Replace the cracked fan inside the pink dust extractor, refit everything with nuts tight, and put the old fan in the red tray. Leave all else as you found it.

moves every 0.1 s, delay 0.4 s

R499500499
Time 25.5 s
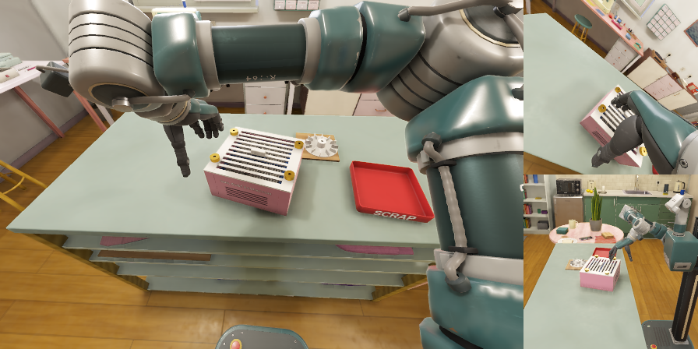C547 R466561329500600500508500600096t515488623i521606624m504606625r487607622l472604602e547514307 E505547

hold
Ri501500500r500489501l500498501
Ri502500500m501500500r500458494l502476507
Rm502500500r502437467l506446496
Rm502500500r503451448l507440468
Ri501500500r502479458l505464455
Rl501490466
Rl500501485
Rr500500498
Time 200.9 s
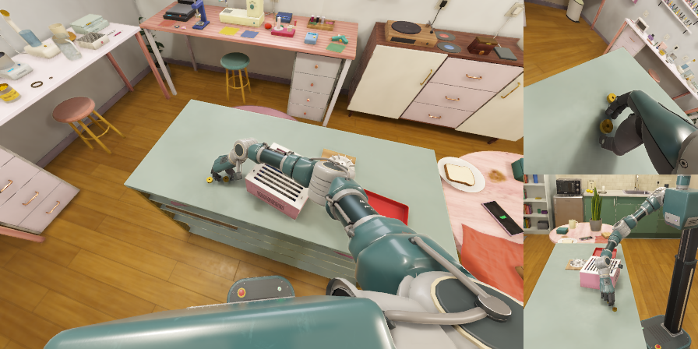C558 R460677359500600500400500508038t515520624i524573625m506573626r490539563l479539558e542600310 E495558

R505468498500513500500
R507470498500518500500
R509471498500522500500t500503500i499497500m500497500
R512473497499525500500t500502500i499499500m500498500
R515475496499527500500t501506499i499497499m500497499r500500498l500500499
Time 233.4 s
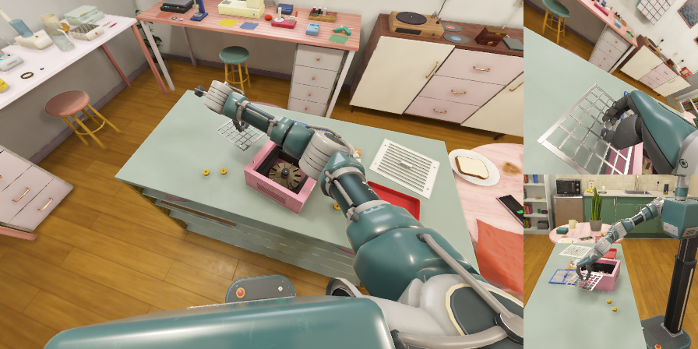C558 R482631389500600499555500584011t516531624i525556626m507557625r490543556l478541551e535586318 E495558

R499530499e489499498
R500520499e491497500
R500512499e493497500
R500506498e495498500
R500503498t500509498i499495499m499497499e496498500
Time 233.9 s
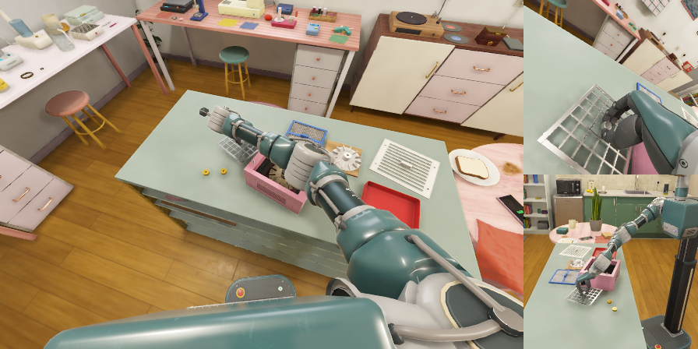C558 R480655391500600500557500582011t516531624i525556626m507557625r490543556l478541551e526590315 E495558

Rt500503499i500498499m500499499e497498501
R499500499500499500500t500499500i500501500m500501500
Ri500502500m501502500
Rt500499500i499502500m500502500
Rt500498500i500503500m500503500
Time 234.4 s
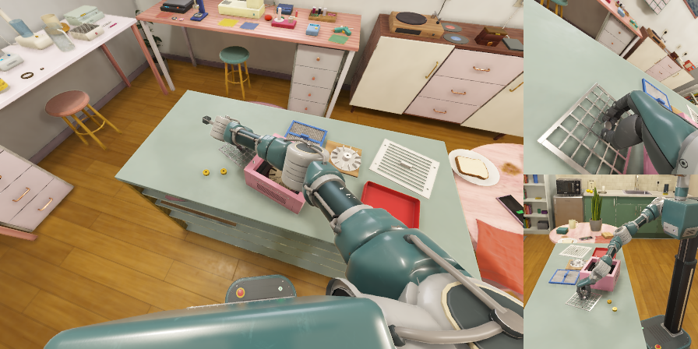C558 R480660391500600500557500582011t516531624i525556626m506557625r490543556l478541551e524589315 E495558

Rt500494500i500507500m500507500r500499501l500499501
Rt500491500i500513499m500511500r500500503l501498503
Rt500494500i499510499r500499504l501499505
Rt500499500r500497505
R500498499m500501500r500497504l500500502
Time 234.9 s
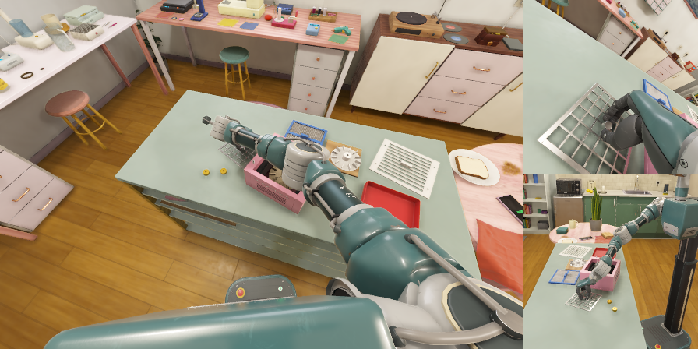C558 R480660392500600500557500582017t515528625i525560626m506561625r490543556l478541551e524589315 E495558

R500493499r500498504l500500502
R500487498r500500502
R501479498r500500502l500500502
R501473498
R502470497500501500500r500501502
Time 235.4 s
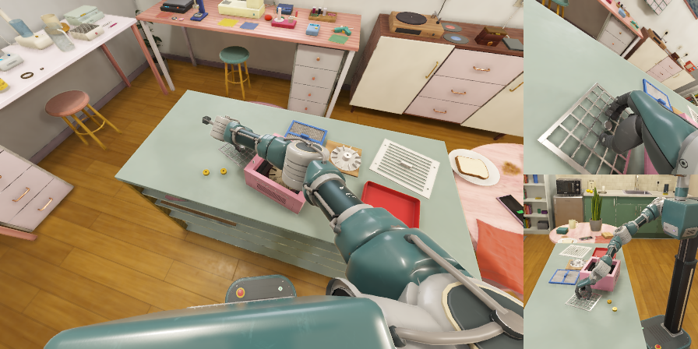C558 R480660392500600500557500582034t515522625i524571625m507571625r490540562l478540556e524589315 E495558

R504470495l501500501
R507471493500502500500
R508473491499502500500t500498500i500502500m500502500
R509475489499502500500e517491504
R511478488500502500500i500501500e518492504
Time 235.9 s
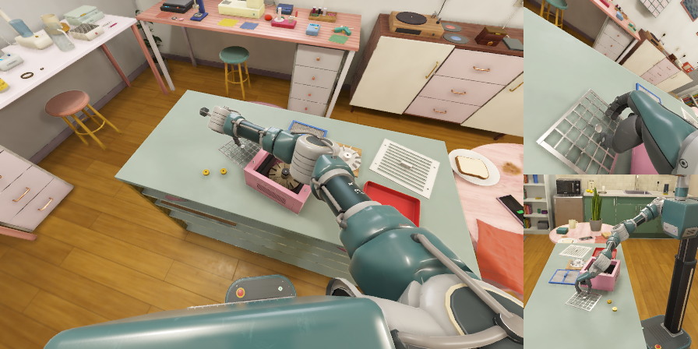C558 R480647391500600500557500582033t515523625i524571625m507571625r490540566l478540558e532585318 E495558

R514481486500502500500
R515482484500502500500
R517484483500502500500
R519486481500502500500
R521489479499503500500
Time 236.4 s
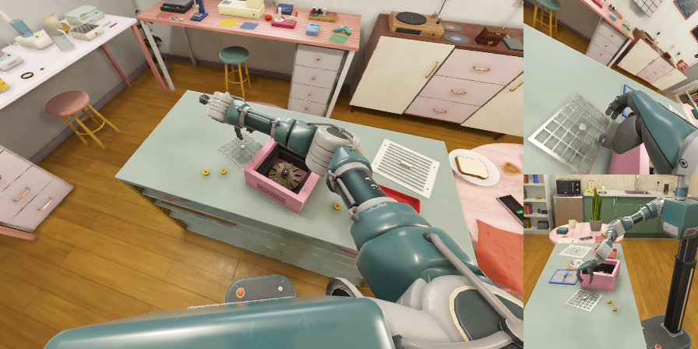C558 R485635387500600500560500580037t515521625i524573625m507573625r490540566l479540559e540582320 E495558

R522491477
R525493475500502499500e529500494
R529494473500502499500e532499492
R534495468500502500500e538501487
R538496463499502500500
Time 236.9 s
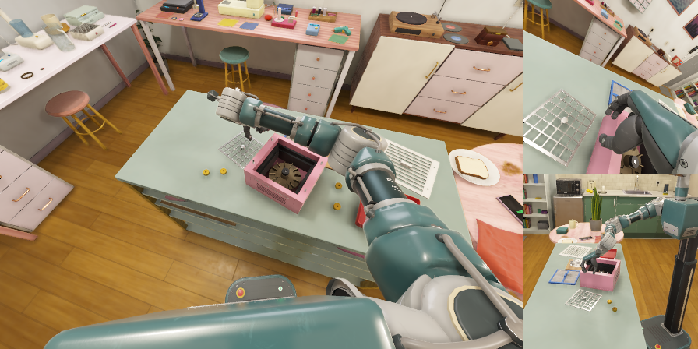C558 R496627376499600500564500577037t515521625i524573625m507573625r490540566l479540559e556582318 E495558

R537498464499503500500
R531501470
R522505478500502499500
R515507485500502499500
R507508492499502500500
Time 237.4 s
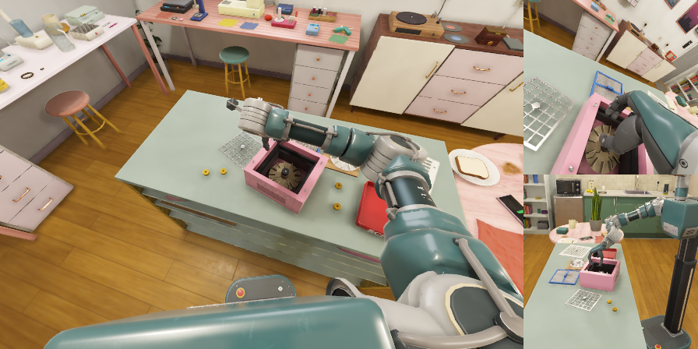C558 R512624362500600500566500575037t515521625i524573625m507573625r490540566l479540559e572583312 E495558

R502509496
R500507498500501500500
R500504499
hold
hold
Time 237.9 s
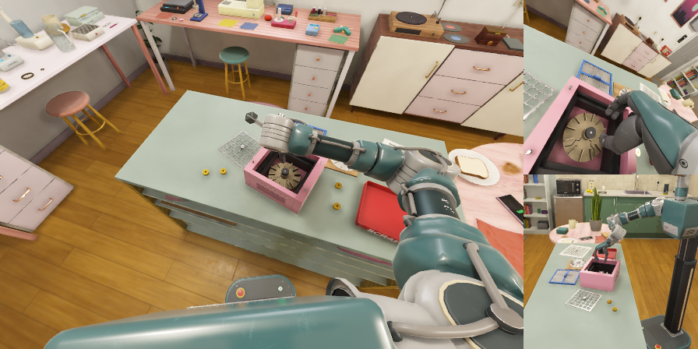C558 R523627351499600500569501572037t515521625i524573625m507573625r490540566l479540559e583585305 E495558

hold
R499505499
R499513499e500502499
R499524499e499506497
R499532499e498510495
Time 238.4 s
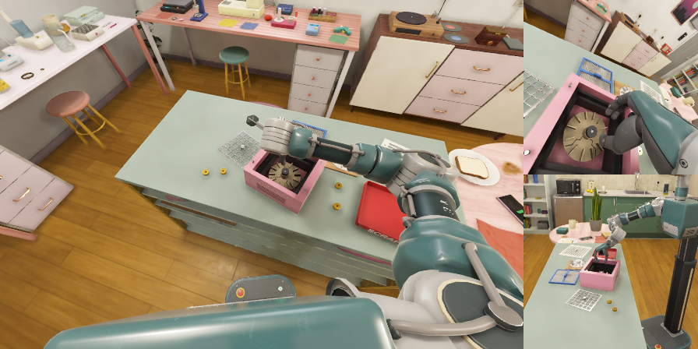C558 R523629351499600500569500572037t515521625i524573625m507573625r490540566l479540559e584585305 E495558

R499533498
R499528499t500504500i500498500m500497500
R499520499t500506500i500495500m500495500
R498513499t500506500m500495500
R498507499t500505500i500495500m500495500
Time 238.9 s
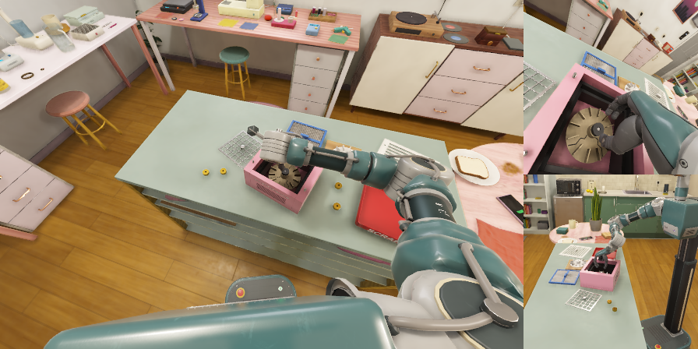C558 R523642351500600500569500572037t515521625i524573625m507573625r490540566l479540559e583589303 E495558

R499504499t500500499i500495500m500495500
Rt500499500i500495500m500495500
Ri500495500m499500500
R500500499i500495500m500501500
Rt500507498i499498499m500497498r500500499
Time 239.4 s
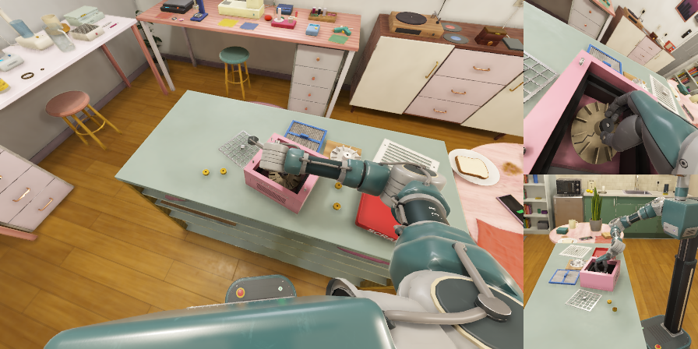C558 R523649351499600500569500572025t515526625i524566625m507566625r490540566l479540559e582592302 E495558

Rt501513497i499497498m500493498r500500497l500500498
Rt500509498i499498499m500495499
R499499499500497499500t500511498i499496499m500495499r500500497l501500497
R499499498500478499500t500514497i499494499m500494498r500500497
R499499498500457500500i499494498r500500497l501500498e534478487
R499499497501447500500t500514496i499493498m499493497r500500497l500500498
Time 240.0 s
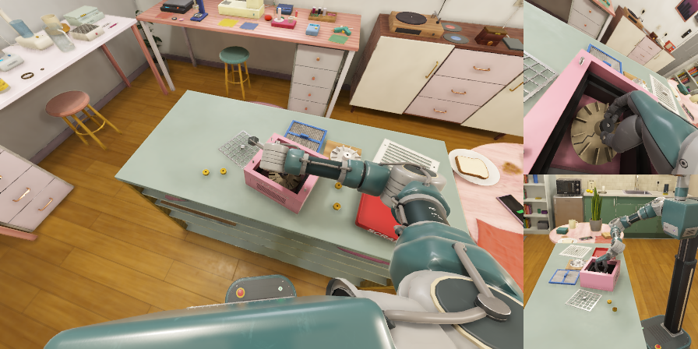C558 R523649351499600500569500572022t516526624i524563625m506563625r490540564l479540558e582592301 E495558

R498499498501445500500t500516495i499492497m499492496r500500497l500500498e538471481
R498499498500444500500t500518495i498491497m499491496l500500498
R498499497500445500500t500518495i498490497r500501497l500501498
R498499497501453501500m500490497l500501498e516472495
R498499497501461501500t499517495m500489496
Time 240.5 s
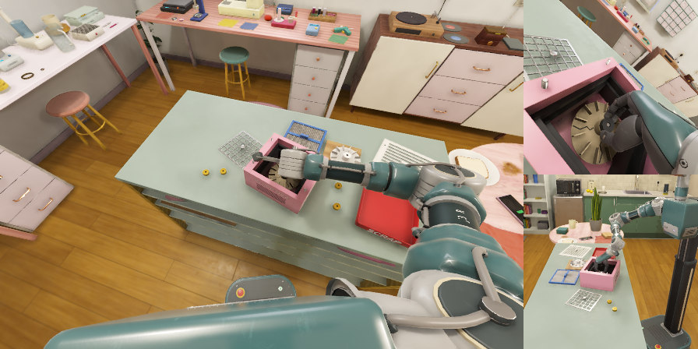C558 R523650351501600500505500600021t516528624i524563625m506564625r490540560l479540554e596583295 E495558

R498500497500465500500r499501499l500501499e502471509
R498500498500468500500
R499499498500471500500
R499499498500474500500r500502499
R499500499500474500500e495503505
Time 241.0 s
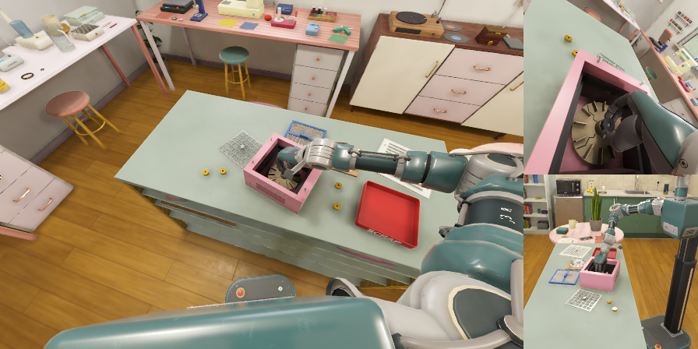C558 R522650351501600500430501572020t515528624i523563625m505564625r490541557l478541551e603568294 E495558

R499499499500471500500e495521500
R498499498500465500500e492530500
R498499498501461500500t500513496i499493498m501492497
R498499498501455500500
R498500497500449499500t500514496
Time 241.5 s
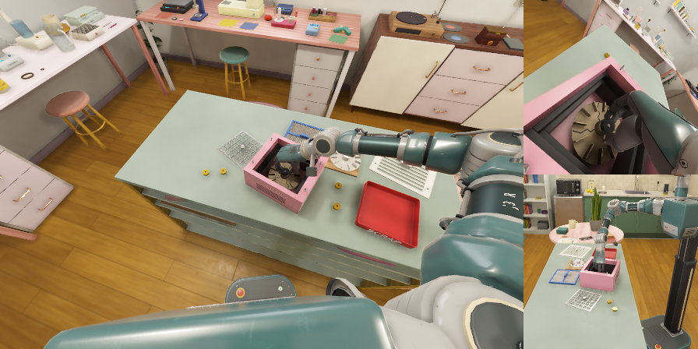C558 R523649351501600500404501528020t515528624i523563625m505564625r490543556l478542551e601566298 E495558

R499499497500445499500t500516496
R499499497500444500500t501519495i499493498m499491497
R499499497501444500500t501520494e457499527
R499499497501445499500
R499499498501445498500e458490523
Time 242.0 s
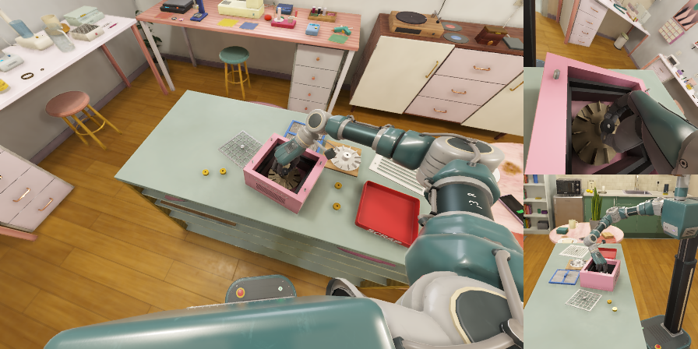C558 R522649350500600500411500455021t514526624i523562625m506563625r490543556l478542551e592573304 E495558

R499499498501445498500t500518495i499495498m500494497
R499499498500461499500t500508498i500498499m500498499
R499499498500483499500t499500500i500501500m500501500
Rt498499500i500501500m500502500
Rt498499500i500502500m500503500
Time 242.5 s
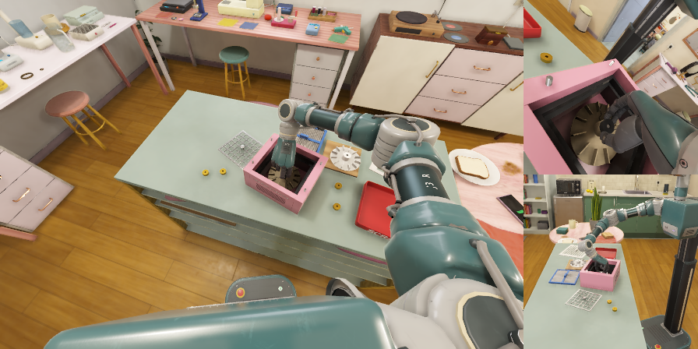C558 R523649350499600500491500400021t516525624i523561625m506561625r490543556l478542551e571573316 E495558

R499500499t498499499i500502500m500503500
Rt498498499i500505500m500505500
Rt498497499i500507500m500507500r500499502l500499501
Rt498498500r500498506l501498505
Rt499501500i500504500r500499504l500499504
